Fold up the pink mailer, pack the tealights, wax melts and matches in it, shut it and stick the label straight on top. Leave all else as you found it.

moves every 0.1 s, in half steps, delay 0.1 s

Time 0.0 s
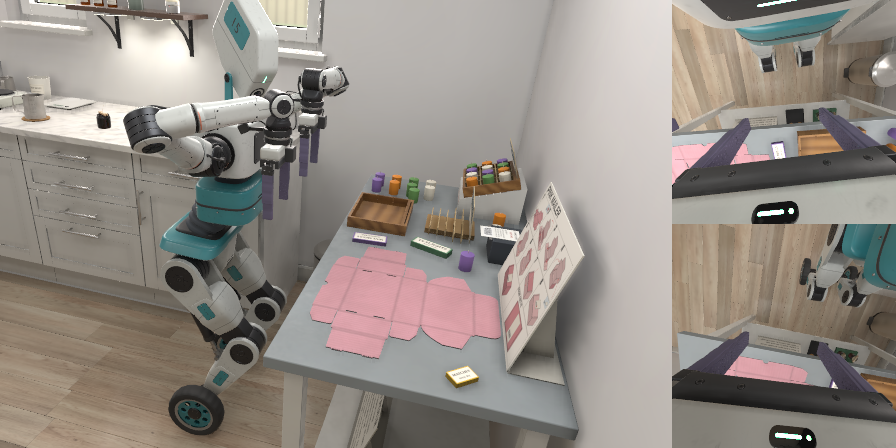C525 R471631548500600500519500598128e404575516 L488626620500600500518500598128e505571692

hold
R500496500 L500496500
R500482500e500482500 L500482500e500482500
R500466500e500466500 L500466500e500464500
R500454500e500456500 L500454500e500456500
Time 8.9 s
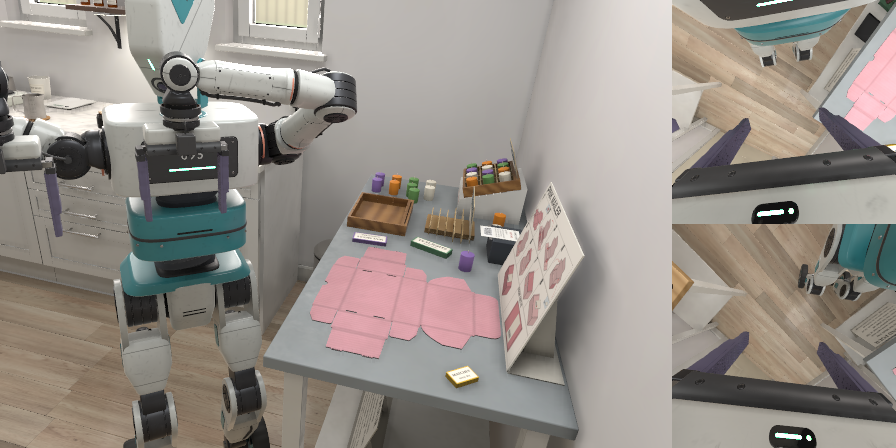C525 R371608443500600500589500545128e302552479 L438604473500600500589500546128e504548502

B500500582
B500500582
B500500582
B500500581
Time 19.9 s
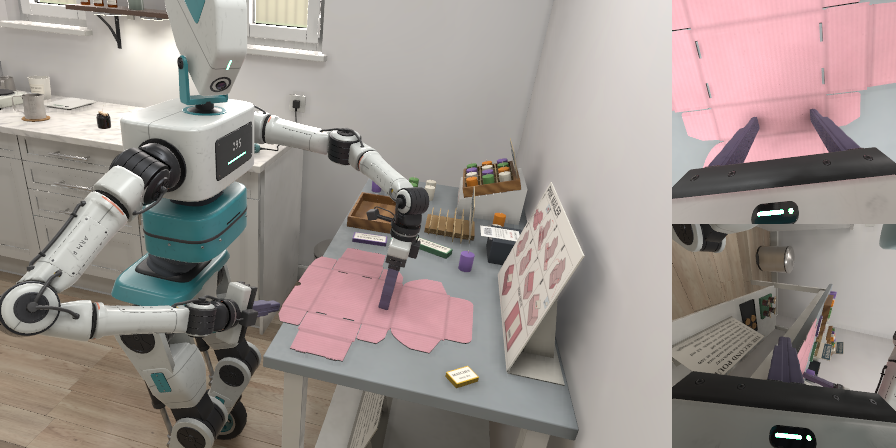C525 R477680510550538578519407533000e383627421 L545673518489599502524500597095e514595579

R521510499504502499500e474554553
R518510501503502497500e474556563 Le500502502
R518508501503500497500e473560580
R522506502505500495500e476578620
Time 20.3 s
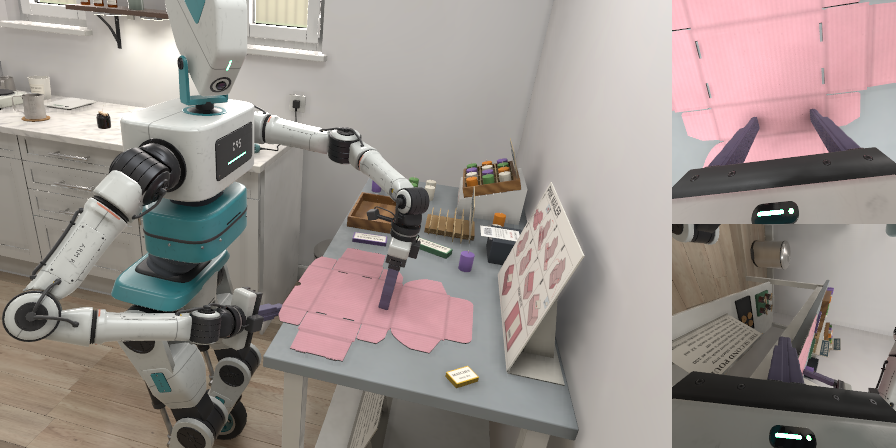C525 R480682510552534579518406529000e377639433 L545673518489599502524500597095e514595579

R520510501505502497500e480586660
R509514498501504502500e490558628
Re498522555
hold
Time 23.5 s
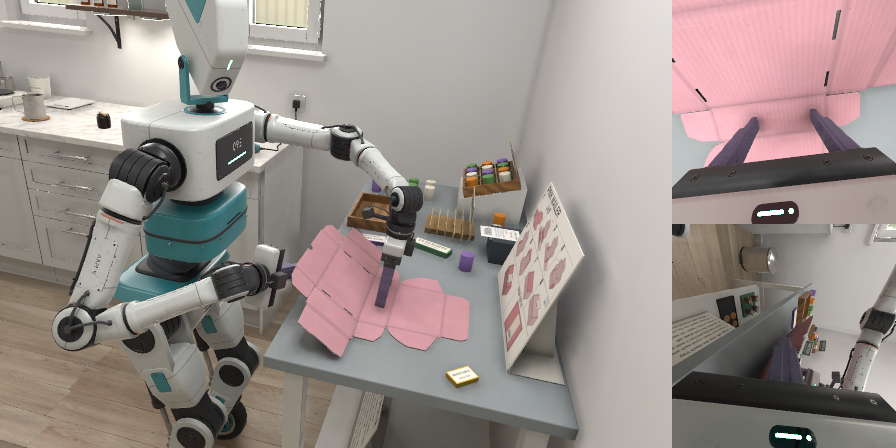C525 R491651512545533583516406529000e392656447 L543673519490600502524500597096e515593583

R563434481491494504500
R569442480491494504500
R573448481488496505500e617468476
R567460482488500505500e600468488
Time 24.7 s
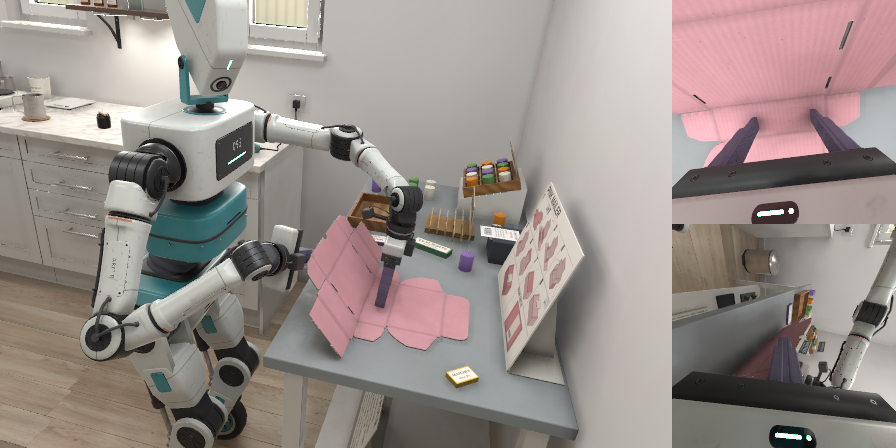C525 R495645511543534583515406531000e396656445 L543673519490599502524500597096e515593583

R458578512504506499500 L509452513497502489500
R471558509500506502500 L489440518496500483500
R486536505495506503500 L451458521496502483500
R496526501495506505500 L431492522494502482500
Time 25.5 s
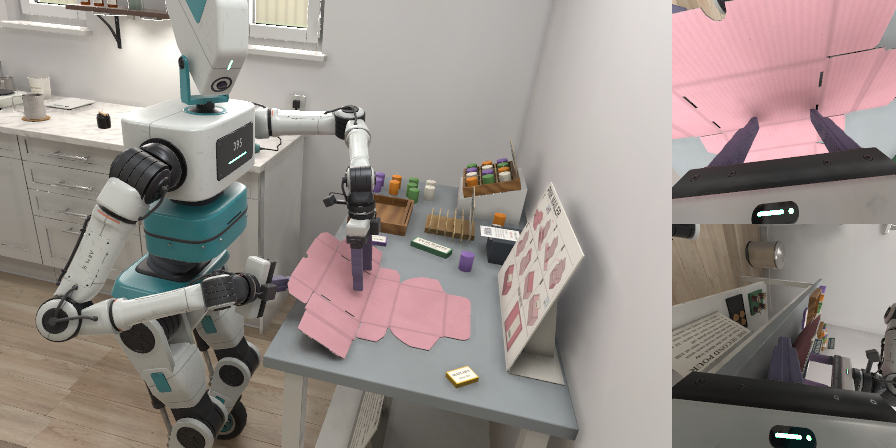C525 R486664514550537578520407531000e379654453 L529668526513599497526500596096e517585602

R502520500495506503500e492504515 L489542503501502496500
R513496499490498506500e531512493 L491538504
R526470494485490511500
R537464491481486512500
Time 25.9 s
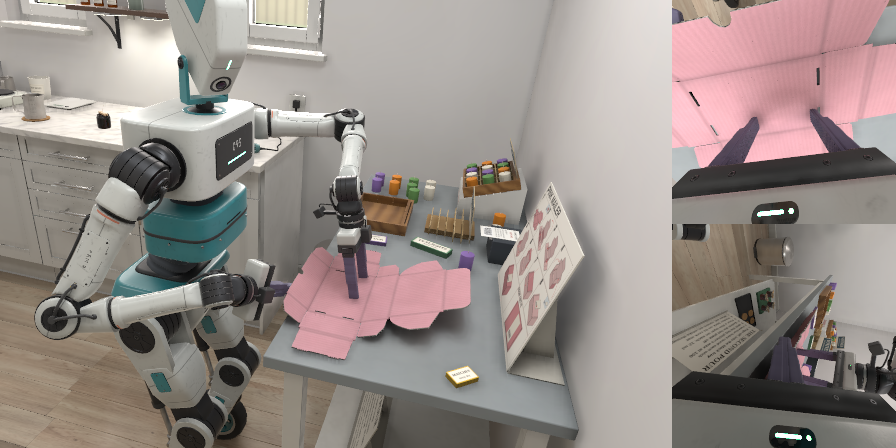C525 R486668514551543575524410536000e380655454 L528673526518598495526500596095e517587602

R542468490481484512500
R547478487481486512500
R553486485481488510500
R556500483482492508500
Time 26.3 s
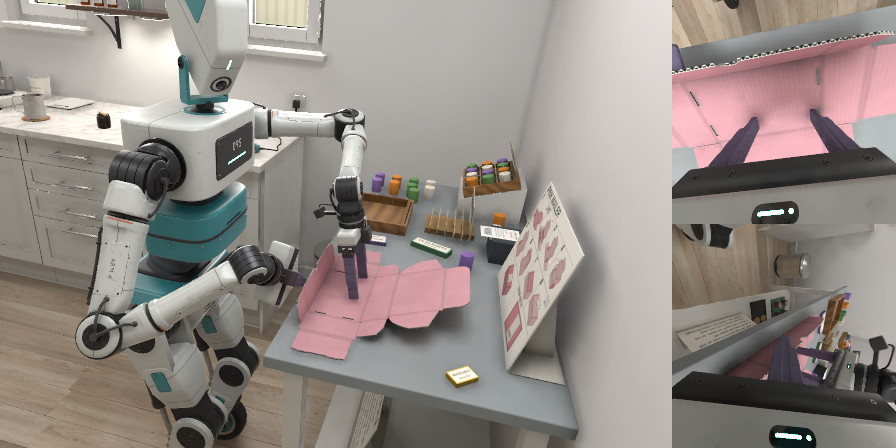C525 R495662512538558572527419552000e405656444 L528673526518598495526500596095e517587602

R556516483482496508500
R550530484482500508500e563494506
R541538486484502506500e543498511
R528534488491502504500
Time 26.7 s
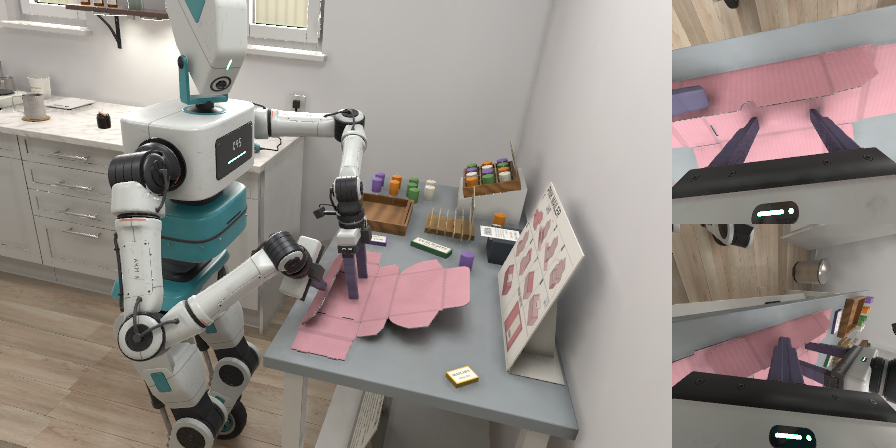C525 R505664509530570565530429564000e424654442 L528673526518598495526500596095e517587602

R523532489493502502500
R519530490
hold
hold
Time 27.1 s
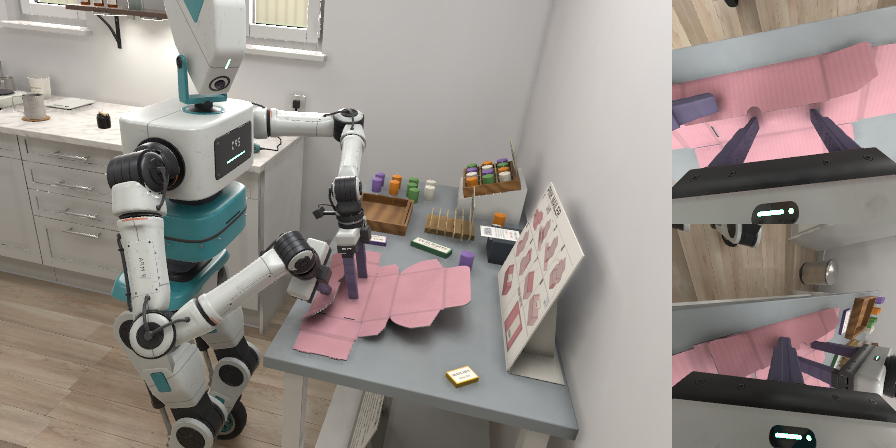C525 R507666509528573562530432567000e428653442 L528673526519598495526500597096e517587602

hold
hold
hold
R512522493496504501500
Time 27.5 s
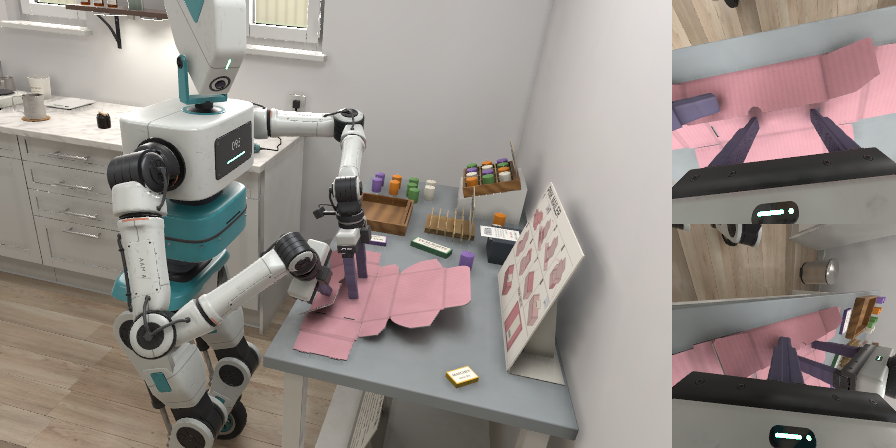C525 R507666508528573562530432567000e428653442 L528673526519598495526500597096e517587602

hold
R512520493
hold
hold
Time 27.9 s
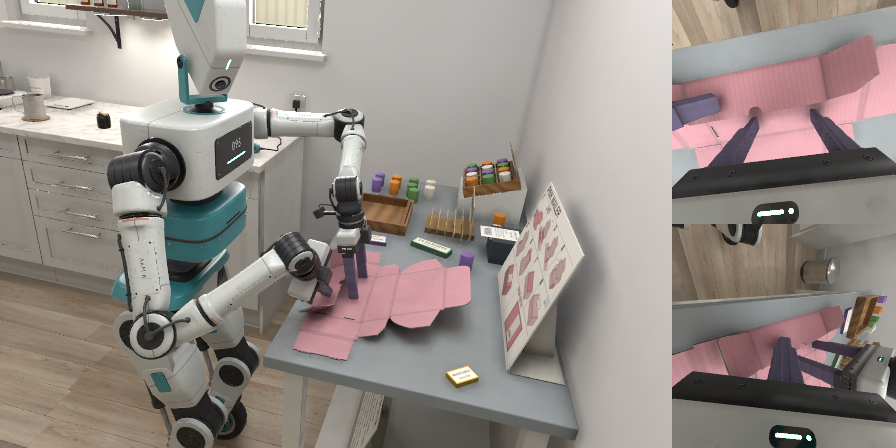C525 R508667508528573562530432567000e428653442 L528673526519598495526500597096e517587602

hold
hold
hold
hold
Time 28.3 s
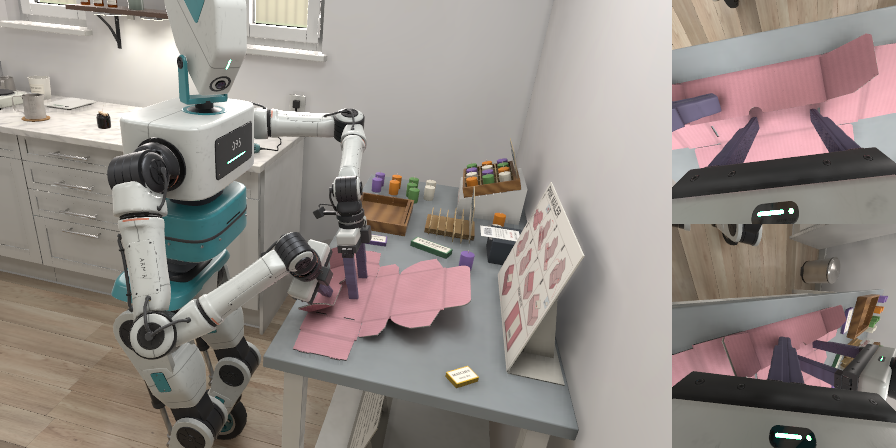C525 R508667508528574562530432567000e428653442 L528673526518598495526500597096e517587602

hold
hold
hold
hold
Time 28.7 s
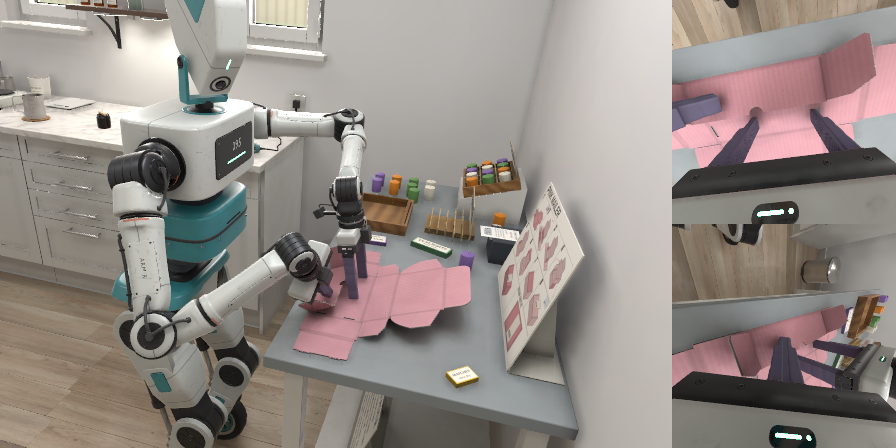C525 R508667508528574561531432567000e428653442 L528673526518598495526500597096e517587602

hold
hold
hold
hold
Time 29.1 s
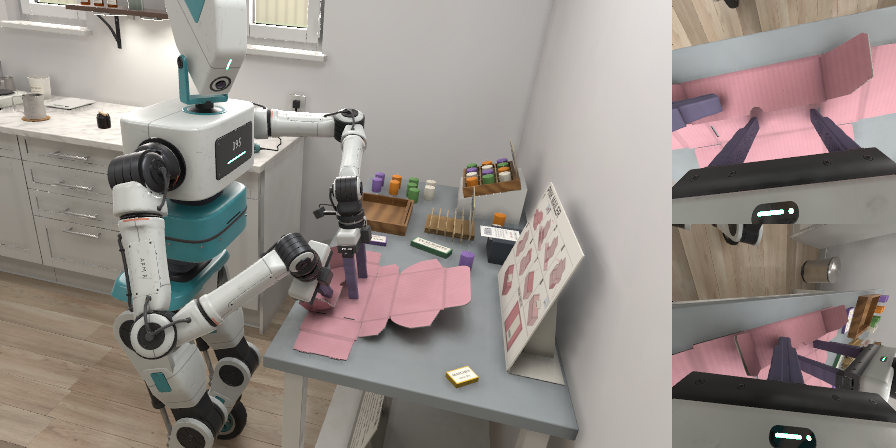C525 R508668508528574561531432567000e428653442 L528673526518598495526500597096e517587602

hold
hold
hold
hold
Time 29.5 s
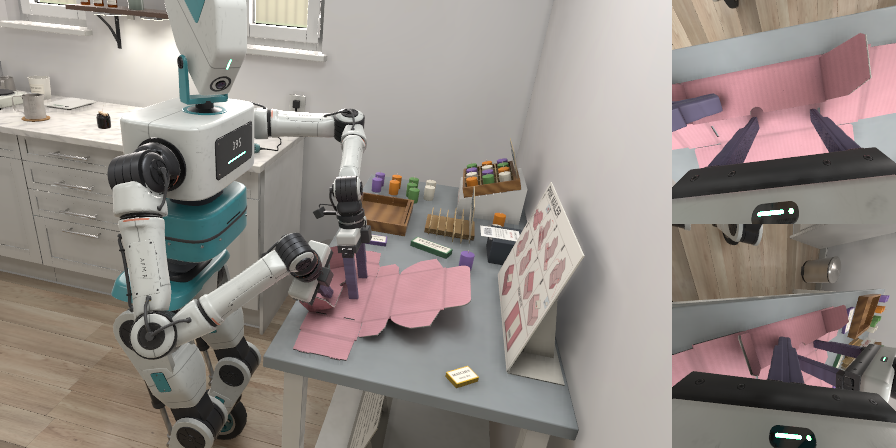C525 R508668508528574561531433567000e428653443 L528673526518598495526500597096e517587602

hold
R495492497504502499500
R481474501510502494500
R468470504514502493500
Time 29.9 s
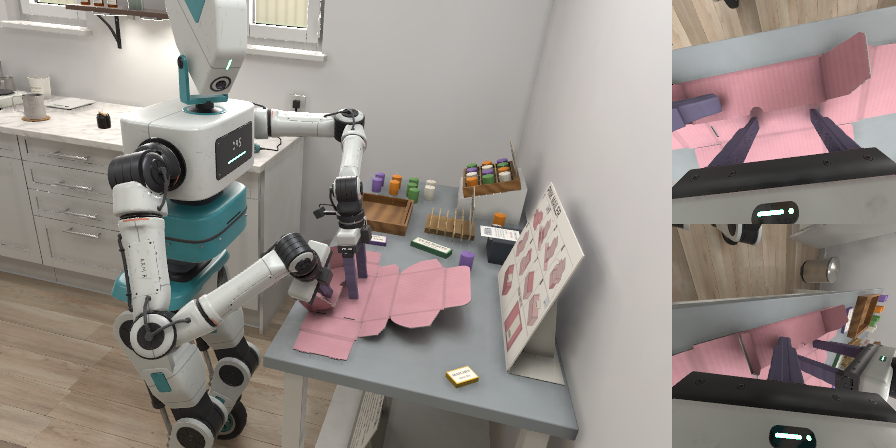C525 R507666508529573562531431566000e427653442 L528673526518598495526500597096e517587602

R461470507518502494500
R469464498517508506500e471504499
R480456489515514520500
R491456479516516527500
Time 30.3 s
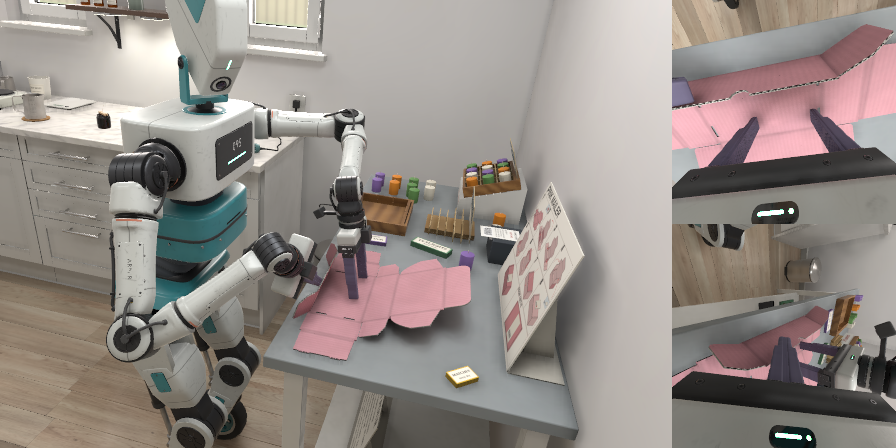C525 R500659509532564569531423556000e418654441 L528673526518598495526500597096e517587602

R495462472515516529540
R503470466515514529540
R508476459515516529540
R512482453517516529540
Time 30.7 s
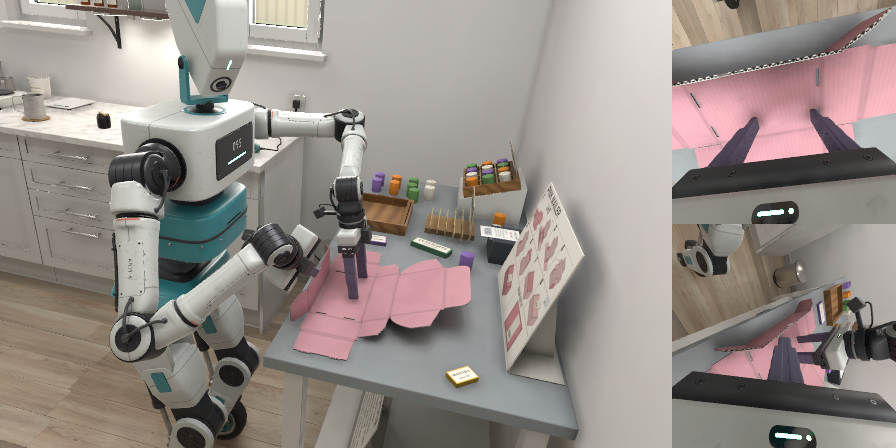C525 R499649502527562574556427540000e422651437 L528673526518598495526500597096e517587602

R515486450516516527540
R519488449516516527540e512490493
R521490450516516527540
R523494452516516527540
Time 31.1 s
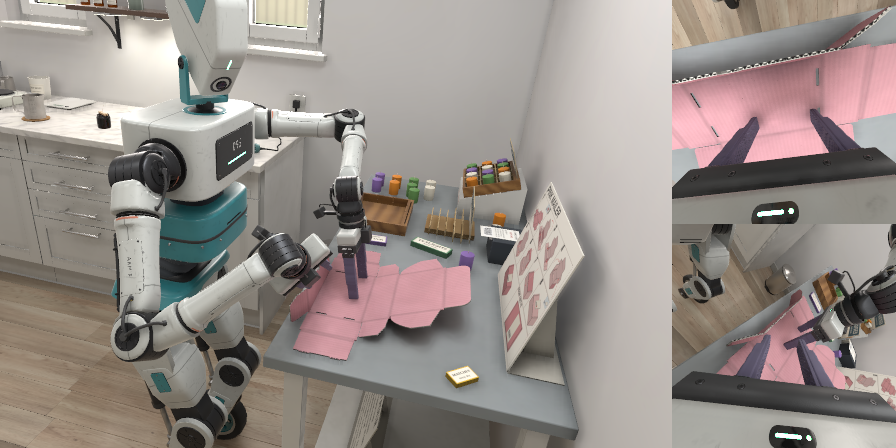C525 R501646493525558577572436526059e424649435 L528673526518598495526500597096e517587602

R524500453513516528540
R528504456513516528530
R531506458514518526500
R534512463516518527500
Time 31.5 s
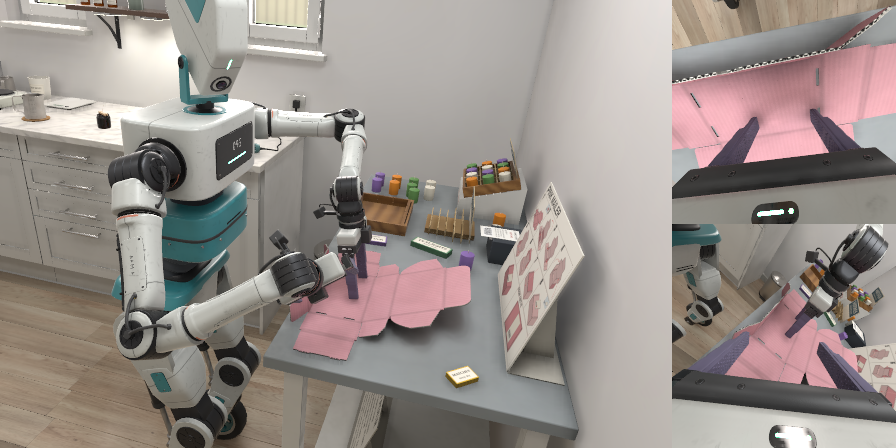C525 R507645481522554581588453507128e428645432 L528673526518598495526500597096e517587602

R536516466516516527500
R539520469514516526500
R542524472514518526500
R546528475513518528500
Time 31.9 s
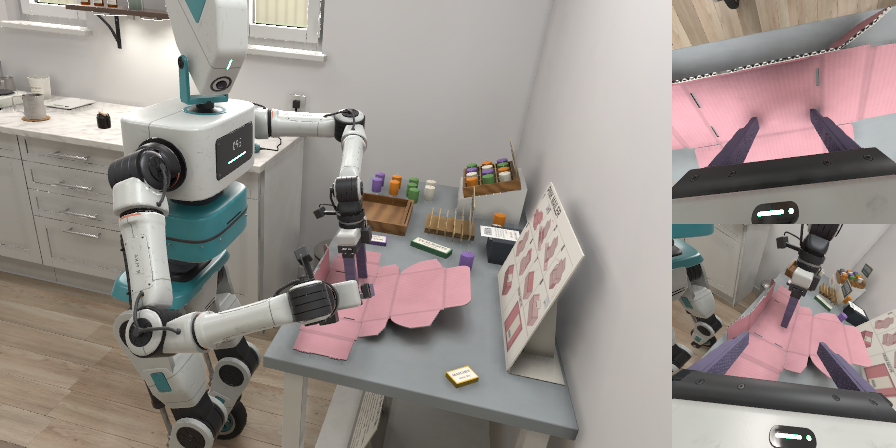C525 R515648474522548585596472491128e433643432 L528673526518598495526500597096e517587602

R545528476513518528500
R545530476514518526500
R543528478514516524500
R528518487509510515500
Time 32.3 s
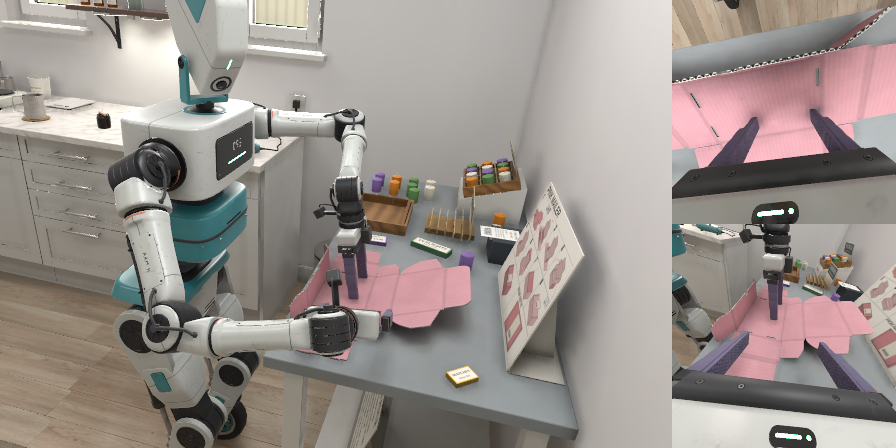C525 R524654469523544587597492478128e439642434 L528673526518598495526500597096e517587602

hold
R502502499
hold
hold
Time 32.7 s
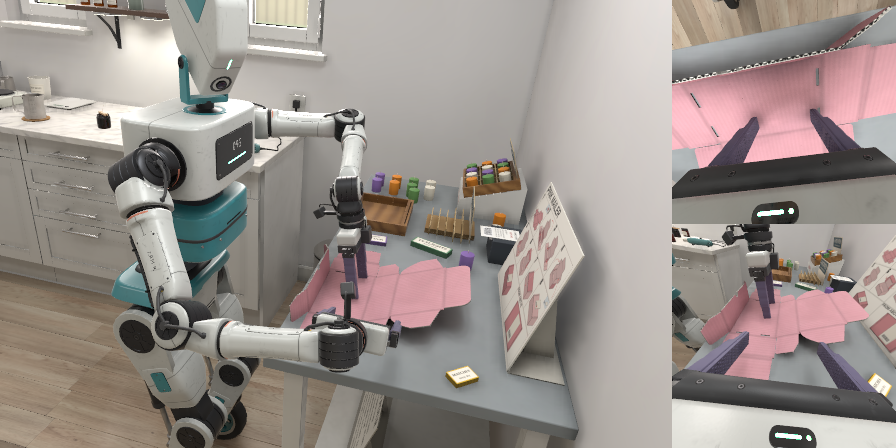C525 R527656468524542588597500474128e442641434 L528673526518598495526500597096e517587602

hold
R502502499
R501504496
Re503504505
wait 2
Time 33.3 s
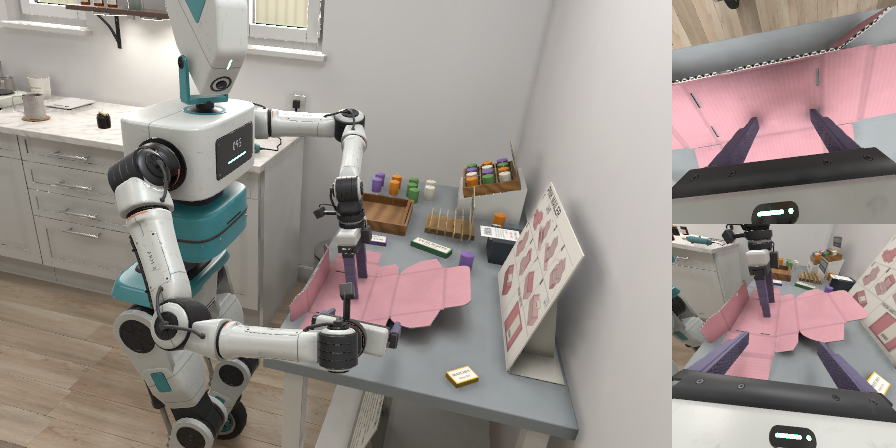C525 R527656467524542587596499474128e442641435 L528673526518598495526500597096e517587602

hold
R509528515484498504500
R513554530471496509500
R515562539466496510500
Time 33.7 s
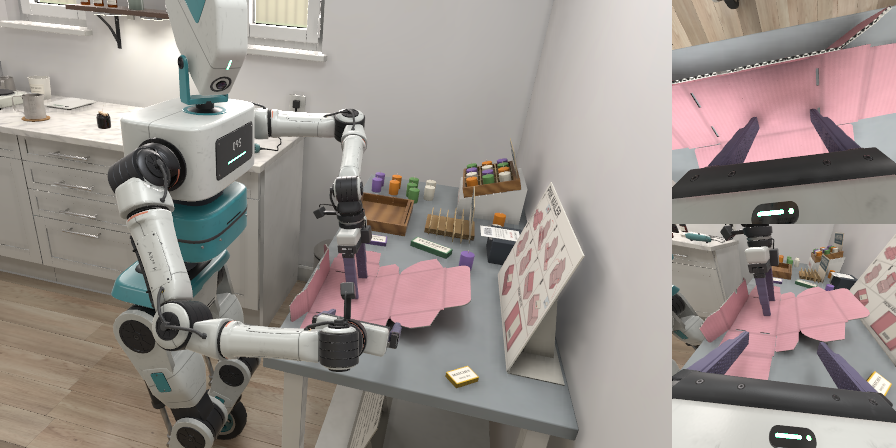C525 R527658468523546586597499474128e443641435 L528673526518598495526500597096e517587602

R516558543471496507500
R517538554489498501500
R519516565506500500500
R520506569515500498500
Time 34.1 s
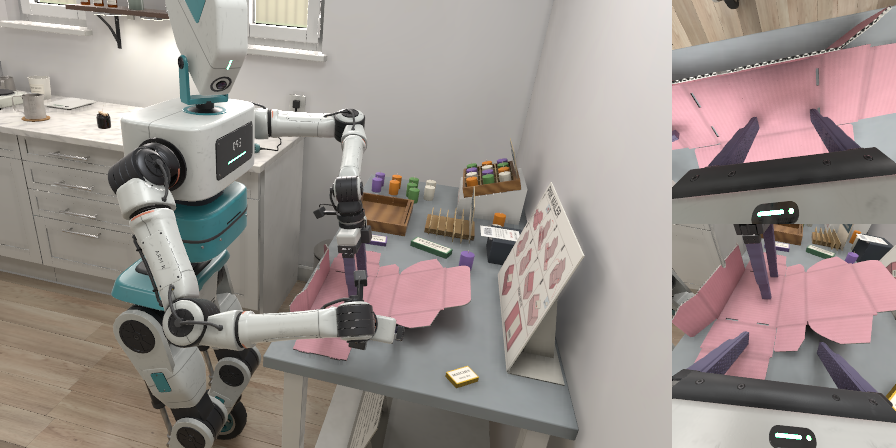C525 R531670481518561577597500477128e446643440 L528673526518598495526500597096e517587602

R516500566519500497480e507524537
R505494553517498496500
R494488532513496499460
R488486522508494500460
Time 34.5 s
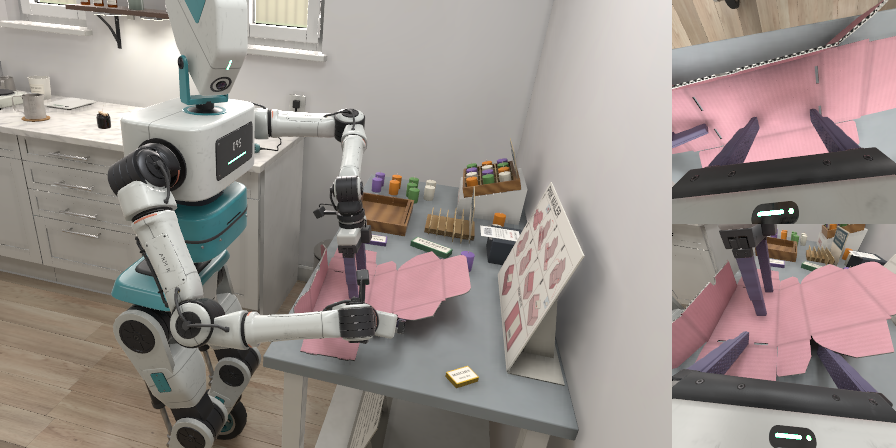C525 R533669491521552583597501475128e445647445 L528673527518598495525500597096e517587602

R489486520504494501460
R491488512500496500460
R484494513500496502460
R485498511501496502460
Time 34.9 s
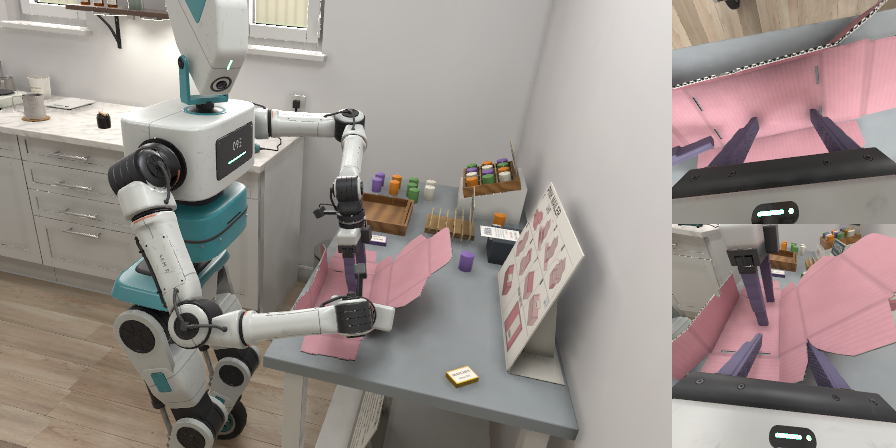C525 R532665493521550584597500476061e445647445 L528673527518598495526500597096e517587602

R487502509501496502469
hold
hold
R498502501500500500479
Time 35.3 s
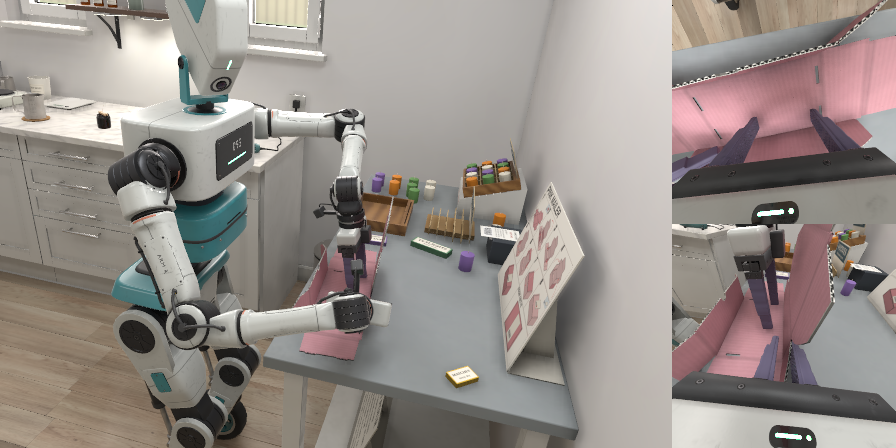C525 R530665495519550585597501477021e444648445 L527673527517598495526500597096e517587602

hold
R498502501500498502500
hold
R500504502
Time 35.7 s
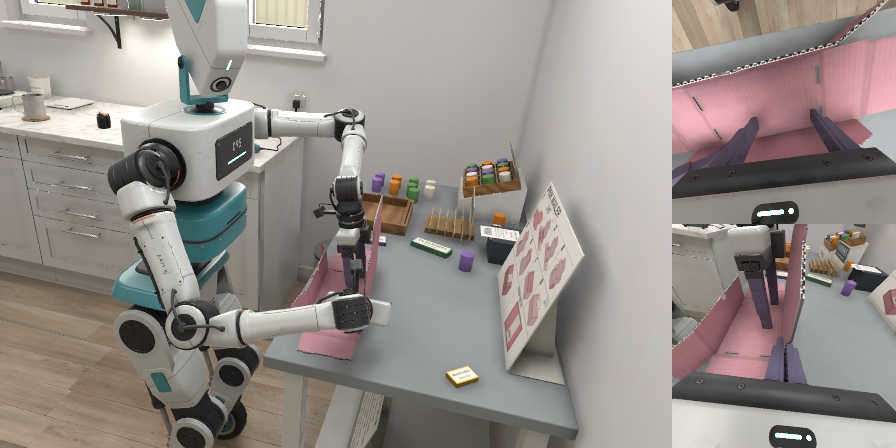C525 R530665495519550584597501478003e444648444 L527673526517598495527500596096e517587602

R500506502
R500510502
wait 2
L487482509490496499460
L477440517479492501460
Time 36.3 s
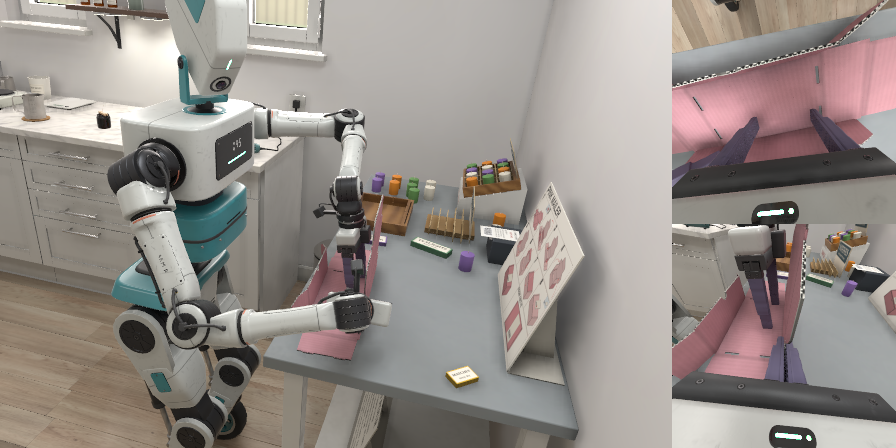C525 R530665495518550585598501478003e445647444 L527673527517598495527501596096e517587602

L479408526473482510460
L479408532471474524500
L483420535472470536460
L487430534474468545477
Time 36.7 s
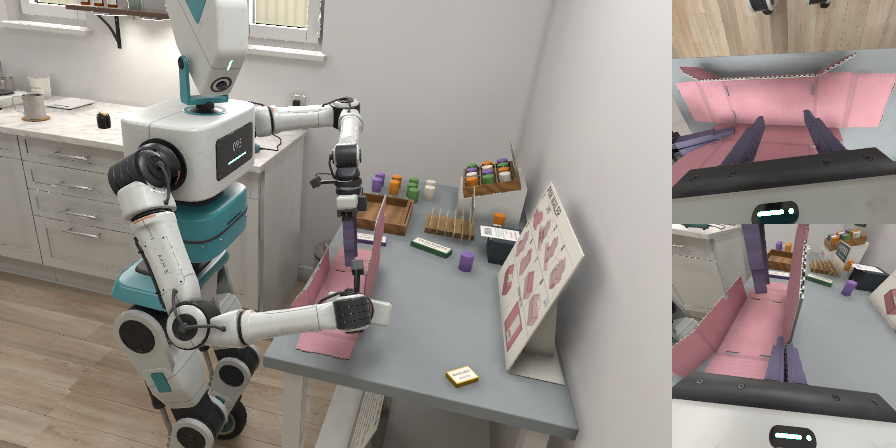C525 R530665495519550585597501478003e445648444 L521655533509597476510523597062e514582621

L492438533476468547500
L494442533476468547500e469512566
L498444531477466548500e468512560
L505444530477468548500e468512554
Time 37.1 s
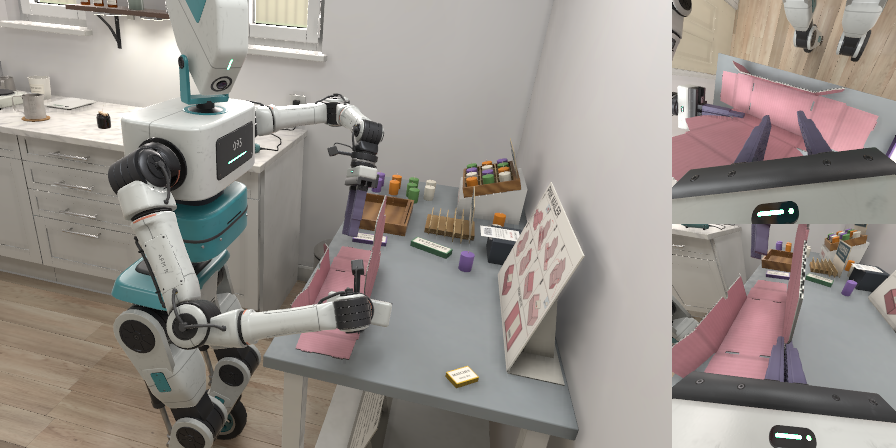C525 R530665495519550585597501478003e444647444 L519639541482587455471539587050e505585641

L512446528476468547500
L516444525476468545500
L521448524478468546500
L528450521476468545500
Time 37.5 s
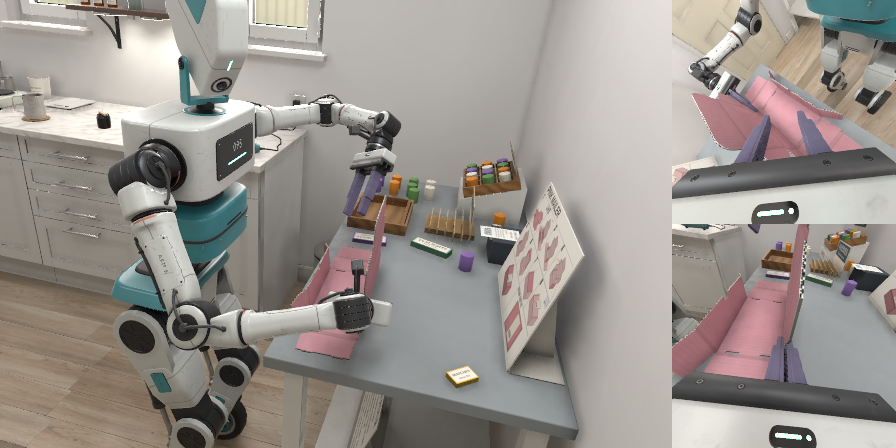C525 R530665495519550585597501478003e445648444 L523627547468568434437537569050e499588651

L535454515476468545500
L539460508476468545500
L544470497476468545500
L552478489478468546500
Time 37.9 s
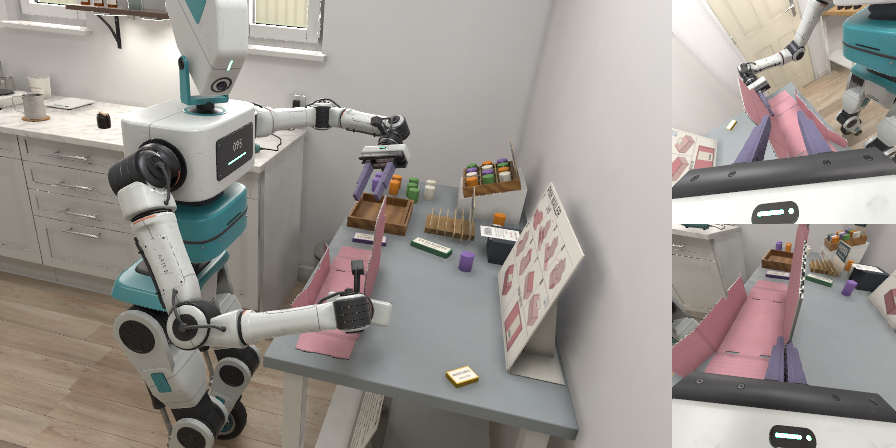C525 R530665495519550585597501478003e445648444 L530618549467546418415524547050e496592654

L558486482478468546500
L555490477477468542500
L535496484485480525500
L514500495
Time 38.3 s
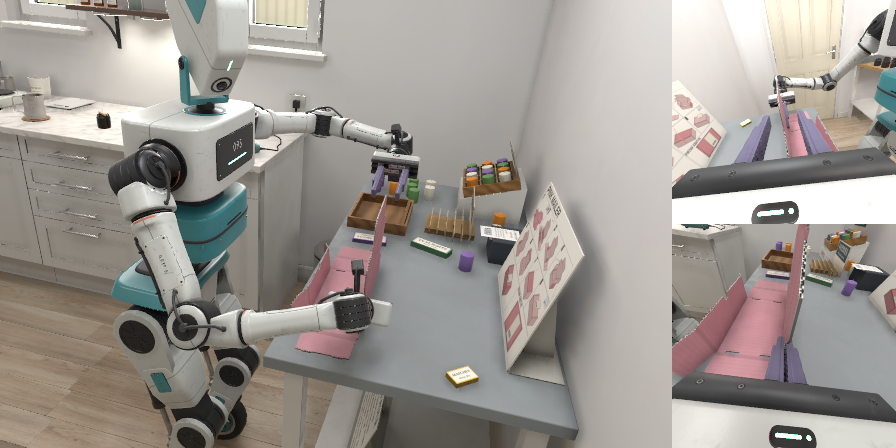C525 R530665495519550585597501478003e445648444 L542615545477521405403499523050e496598653

hold
L500502500500500500500
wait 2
L490500466500500498500e506496493
L480500433499500498474e515496483
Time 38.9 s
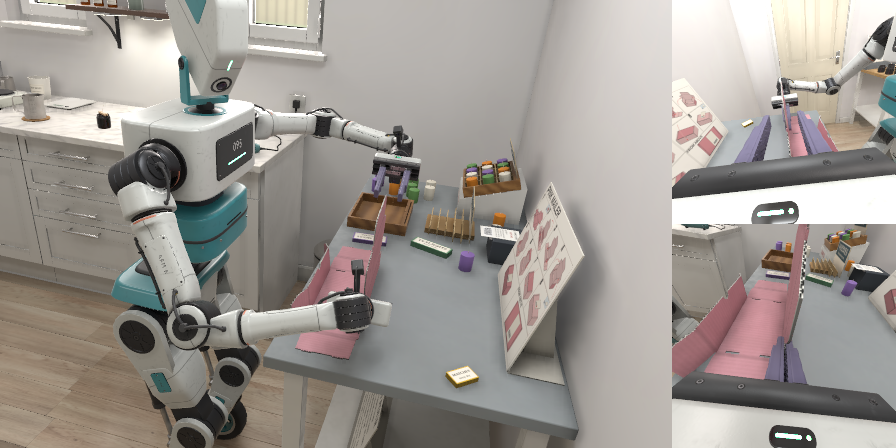C525 R530665495519550585597501478003e445648444 L542615545477521405403499523050e496598653

L477500422499500496500
L481500429499498496460
L490500458500498498460
L497500487500500500460
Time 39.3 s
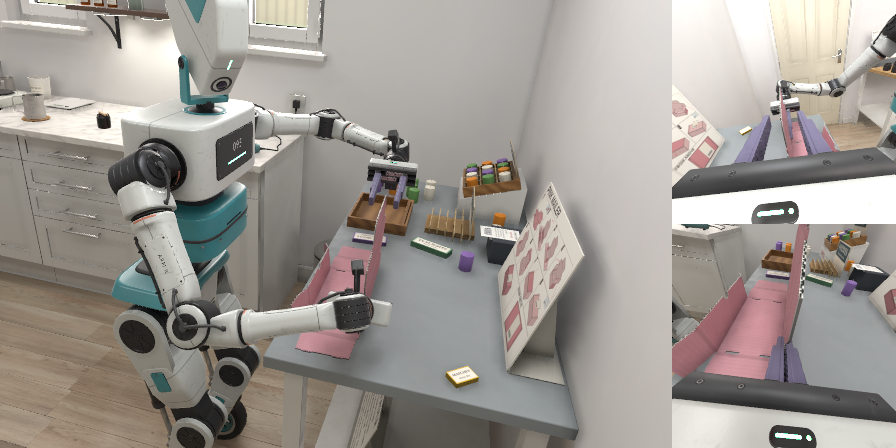C525 R530665495519550585597501478003e445648444 L537615530478521405403501523050e500598648

hold
hold
L502502500500500500460
L502502500500500500476
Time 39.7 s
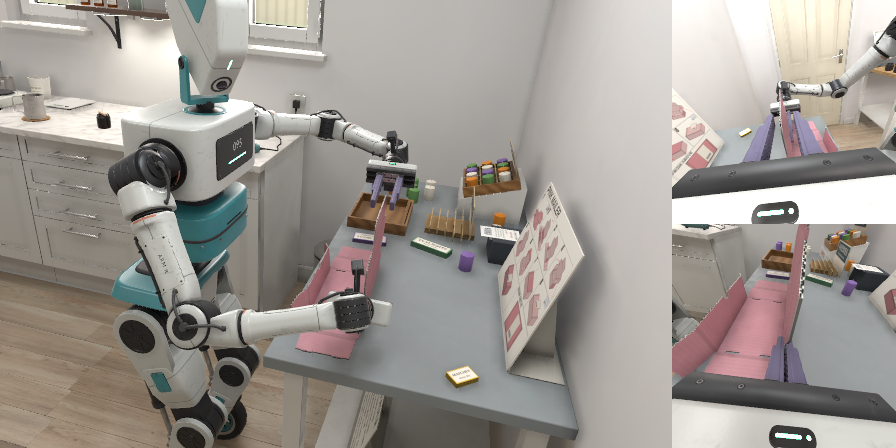C525 R530665495519550585597501478003e445648444 L537615528478521405403501523024e501598647

hold
L500502500499500496500
L498504501494500476500
L496504501489500456500
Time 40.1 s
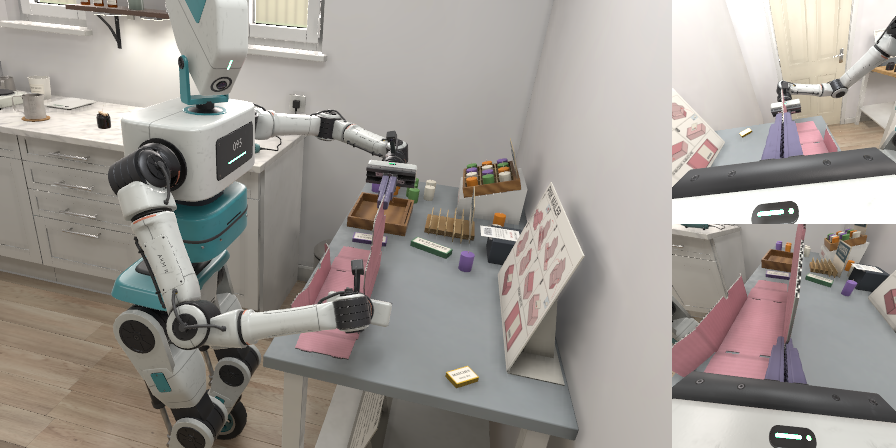C525 R530665495519550585597501478003e445648444 L537615528479521404403505522002e500599648

L496508501487500445500
L500510500486500443500
L506514500486500443500
L509518498486500441500e488524507
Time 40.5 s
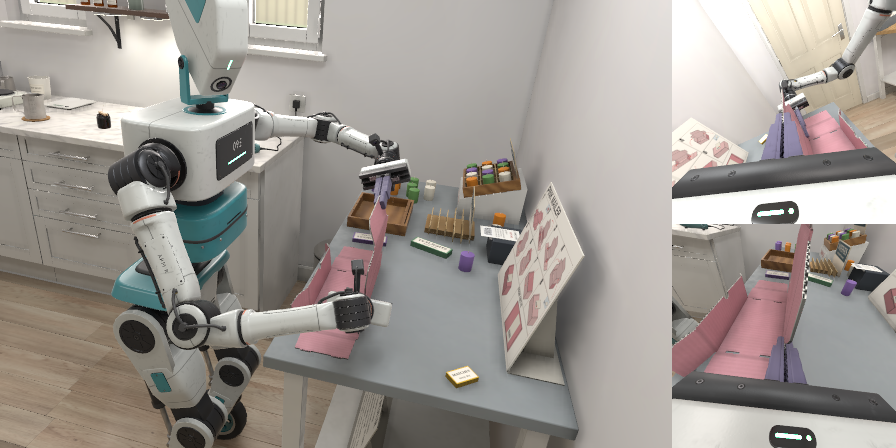C525 R530665495519550585597502477003e445648444 L536616528486519403411540521002e497602651

L511520497486498441500e488526505
L516524496486498443500e489532501
L520528495486498443500e491540496
L522530495488498443500e492544490
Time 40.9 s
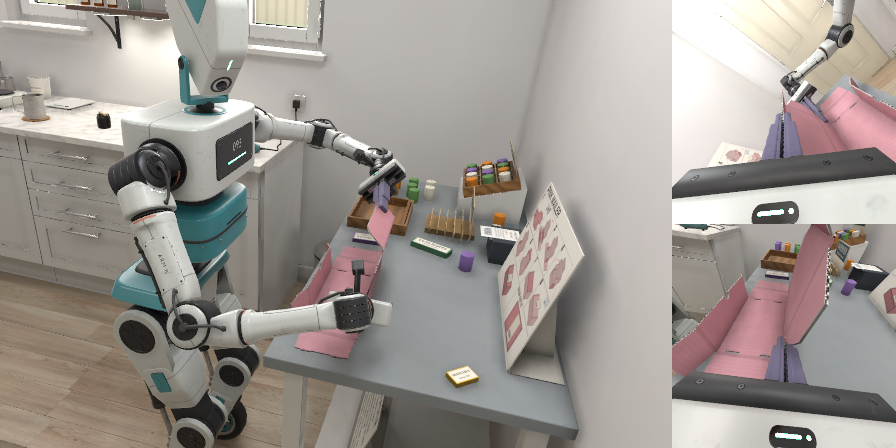C525 R530665495519550585597502477003e445648444 L538620528493512401440579514002e494610652

L524534494488498443500e492554483
L527536492487498445500e487568476
L527536492490498452500e485572471
L524532494490496458500e484570467
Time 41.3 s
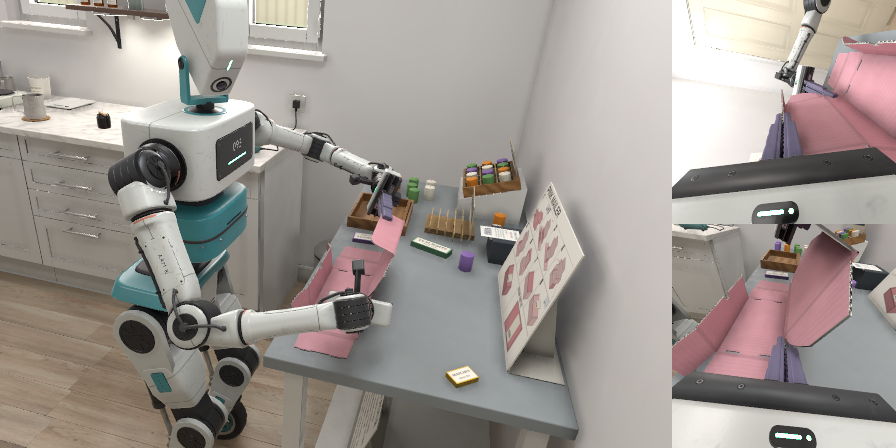C525 R530665495519550585597503477003e445648444 L541626527496505400474596506002e492620649

L522530493491496463500e475584454
L520526493493496471500e469588443
L518522494493496478500e467584436
L516518494495496480500e466580423
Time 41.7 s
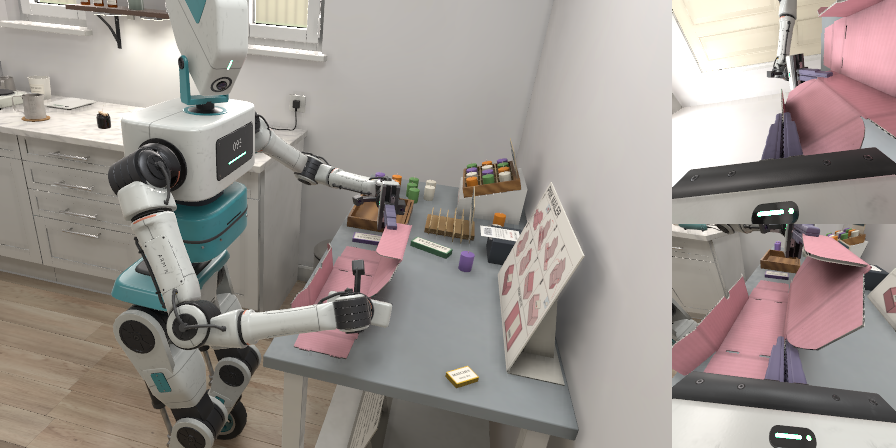C525 R530665495519550585597503477003e445648444 L545631526496500400501600500002e488637639

L516518496495496480500e462582399
L517514496495496480500e458578364
L517518498495494486500e460562341
L513518499499492498500e470534391
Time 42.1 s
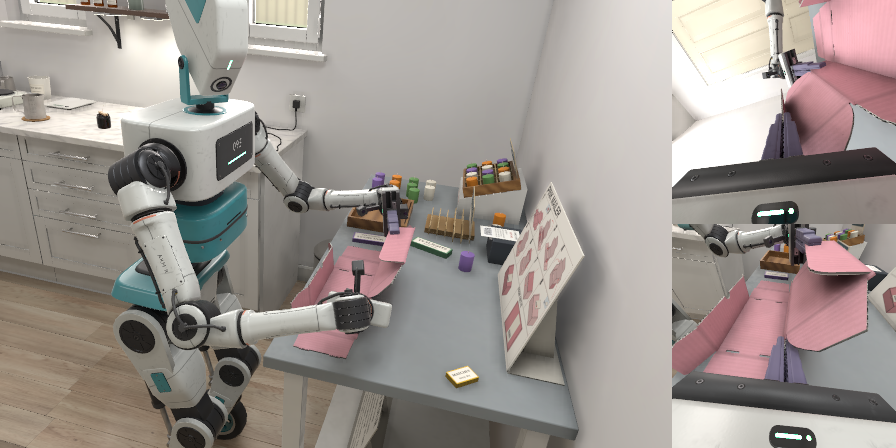C525 R530665495519549585597503476003e444648445 L547634525495497400517598496002e482653617

Le482514458
hold
hold
L494488500507496522500
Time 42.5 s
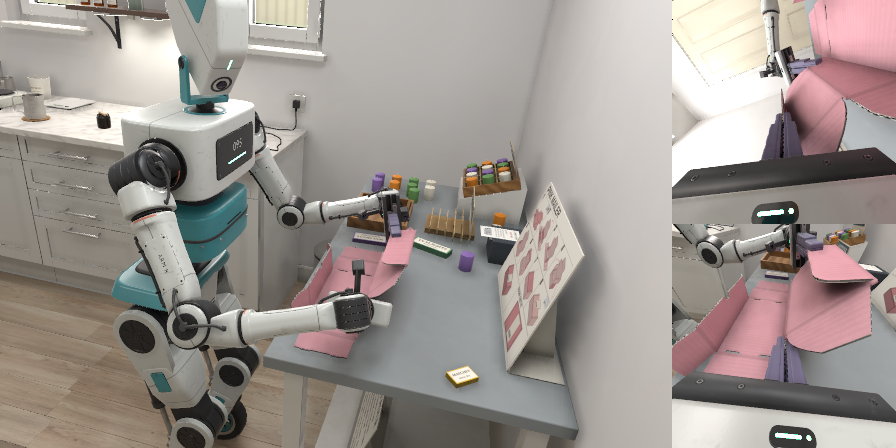C525 R530665495519550585597502477003e445648445 L548635526497496400518598495002e478657603

L483472504511496544500
L478466505512498551500
L481466503511498552500
L483468502513498553500
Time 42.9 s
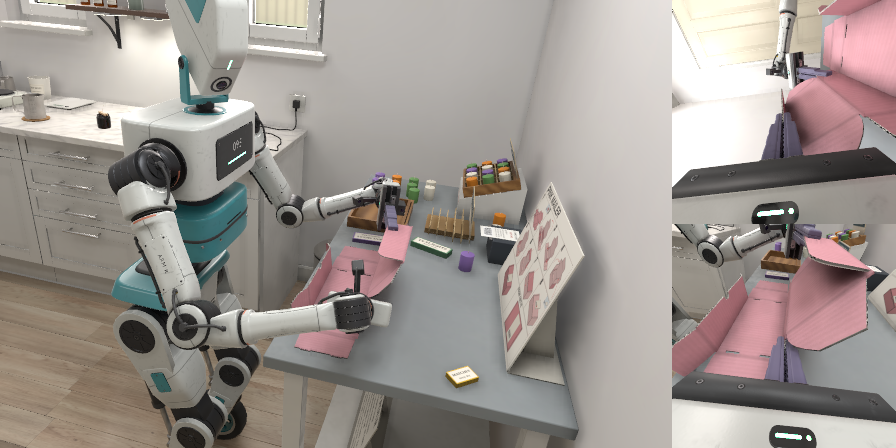C525 R530665495519550585597502477003e444648445 L544629527498503400487599503002e478657607

L485470502511500552500e514490510
L485472502511500552500e517488504
L485474502510500548532
R498510500 L492484500505500530500
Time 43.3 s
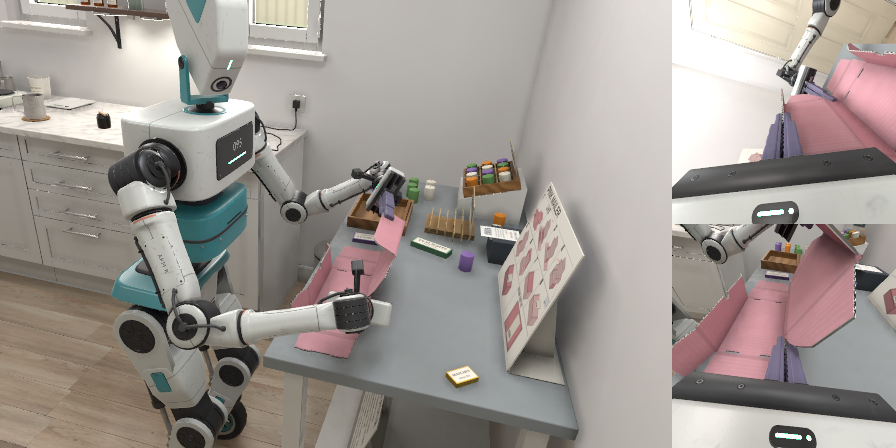C525 R530665495519550585597502477003e444648445 L541623527496510401454588511002e481655609

L498494500501500511500
hold
hold
hold
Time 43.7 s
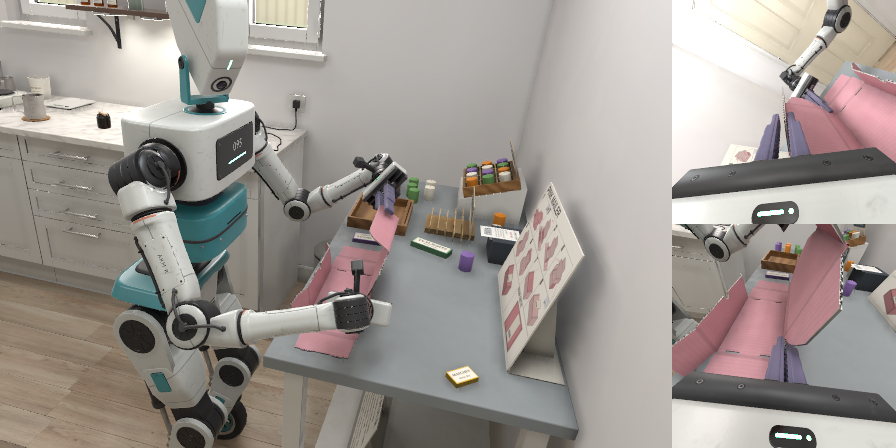C525 R530665495519550585597502477003e444648445 L540621527494513401442580514025e483653610

L503500505
L509500531
L514502557
L518502568
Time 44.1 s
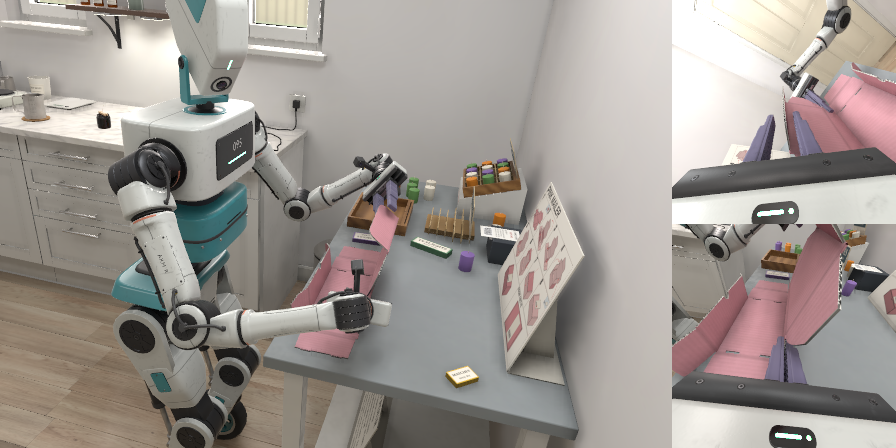C525 R530665495519550585597502477003e444648445 L541621532494513401442581513034e483653614

L513504569501498502540
L494518564510490517540e475506541
L468536560521480532540e452516550
L459542558526474537540
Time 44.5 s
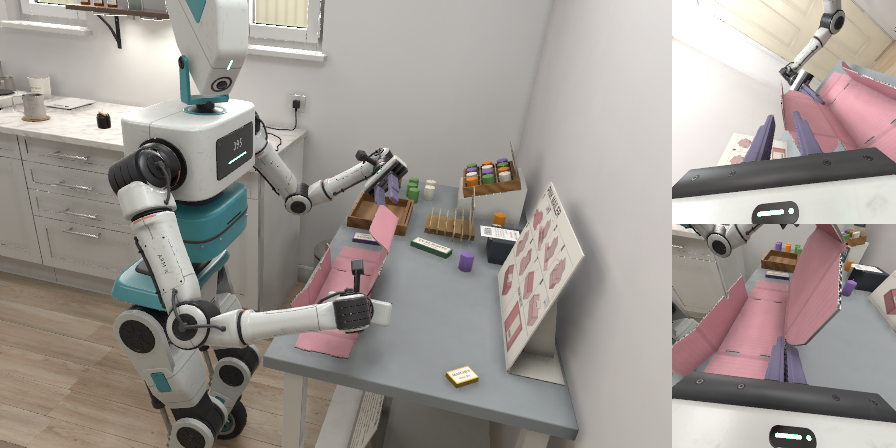C525 R530665495519550585597502477003e444648445 L542623545497515401438577514034e481653620

L457544555525474539540
L458548551525476541540
L459552547525476539540
L459556539525476539533
